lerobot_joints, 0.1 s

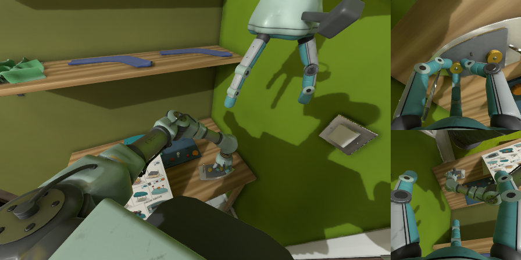R joints 160 -2 -133 82 -44 99 108, 383 24 619, 0 0 -100, 0 100 0, 142, tips 0 -82 147, 71 41 147, -71 41 147. L joints 75 10 -116 68 103 -68 34, 526 61 35, 0 0 -100, -68 74 0, 18, tips 0 17 145, 14 -8 145, -16 -8 145. Torso joints 460. Base. Camera 100 36 745, 65 30 -70, 42 -91 0
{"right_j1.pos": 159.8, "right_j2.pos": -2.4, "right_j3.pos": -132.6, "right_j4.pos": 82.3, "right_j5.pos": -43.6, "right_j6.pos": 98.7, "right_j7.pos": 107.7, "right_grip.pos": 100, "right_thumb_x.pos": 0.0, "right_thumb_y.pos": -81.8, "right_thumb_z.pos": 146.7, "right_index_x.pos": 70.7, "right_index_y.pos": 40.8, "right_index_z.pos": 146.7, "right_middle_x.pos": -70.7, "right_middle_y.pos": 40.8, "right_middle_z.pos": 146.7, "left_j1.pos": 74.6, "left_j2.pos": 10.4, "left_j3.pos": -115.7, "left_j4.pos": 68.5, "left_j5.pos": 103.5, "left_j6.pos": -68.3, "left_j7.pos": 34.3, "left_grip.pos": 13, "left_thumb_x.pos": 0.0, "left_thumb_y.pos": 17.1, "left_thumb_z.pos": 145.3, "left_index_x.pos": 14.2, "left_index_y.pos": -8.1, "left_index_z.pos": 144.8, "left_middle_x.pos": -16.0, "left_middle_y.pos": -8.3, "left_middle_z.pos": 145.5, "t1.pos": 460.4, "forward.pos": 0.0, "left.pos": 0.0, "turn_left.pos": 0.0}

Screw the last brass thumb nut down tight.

{"right_j1.pos": 159.8, "right_j2.pos": -2.4, "right_j3.pos": -132.6, "right_j4.pos": 82.3, "right_j5.pos": -43.6, "right_j6.pos": 98.8, "right_j7.pos": 107.6, "right_grip.pos": 100, "right_thumb_x.pos": 0.0, "right_thumb_y.pos": -81.8, "right_thumb_z.pos": 146.7, "right_index_x.pos": 70.7, "right_index_y.pos": 40.8, "right_index_z.pos": 146.8, "right_middle_x.pos": -70.7, "right_middle_y.pos": 40.8, "right_middle_z.pos": 146.8, "left_j1.pos": 73.8, "left_j2.pos": 10.6, "left_j3.pos": -114.5, "left_j4.pos": 68.2, "left_j5.pos": 102.8, "left_j6.pos": -69.1, "left_j7.pos": 22.9, "left_grip.pos": 2, "left_thumb_x.pos": 0.0, "left_thumb_y.pos": 3.1, "left_thumb_z.pos": 138.3, "left_index_x.pos": -1.9, "left_index_y.pos": 1.5, "left_index_z.pos": 134.9, "left_middle_x.pos": 3.7, "left_middle_y.pos": 1.6, "left_middle_z.pos": 134.6, "t1.pos": 460.3, "forward.pos": 0.0, "left.pos": 0.0, "turn_left.pos": 0.0}
